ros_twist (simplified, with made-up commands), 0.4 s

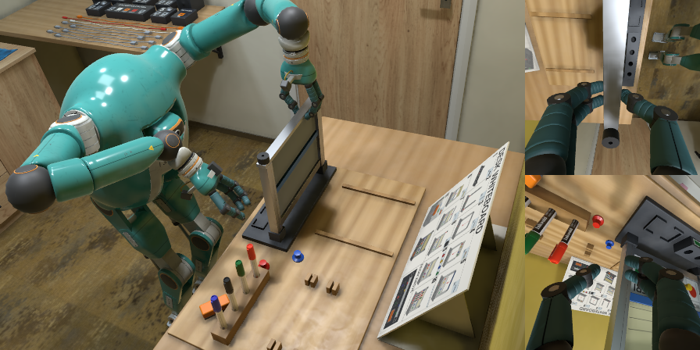R 507 -181 155, 64 12 -76, -43 87 -23, 34, tips 0 -26 146, 12 25 147, -12 25 147. L 563 79 281, 2 0 -100, -100 1 -2, 17, tips 0 17 144, 12 -17 145, -12 -17 146. Base. Camera 1060 -836 980, -44 62 -65, 87 48 -14

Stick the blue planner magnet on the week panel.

right_twist: {linear: {x: 0.161, y: -0.090, z: 0.030}, angular: {x: 0.21, y: 0.78, z: -0.38}}
right_gripper: {position: 0.034}
right_thumb: {thumb_x: 0.000, thumb_y: 0.000, thumb_z: 0.000}
right_index: {index_x: 0.000, index_y: 0.000, index_z: 0.000}
right_middle: {middle_x: 0.000, middle_y: 0.000, middle_z: 0.000}
left_twist: {linear: {x: 0.000, y: 0.000, z: 0.000}, angular: {x: 0.00, y: 0.00, z: 0.00}}
left_gripper: {position: 0.002}
left_thumb: {thumb_x: 0.000, thumb_y: 0.000, thumb_z: 0.000}
left_index: {index_x: 0.000, index_y: 0.000, index_z: 0.000}
left_middle: {middle_x: 0.000, middle_y: 0.000, middle_z: 0.000}
cmd_vel: {linear: {x: 0.000, y: 0.000}, angular: {z: 0.000}}
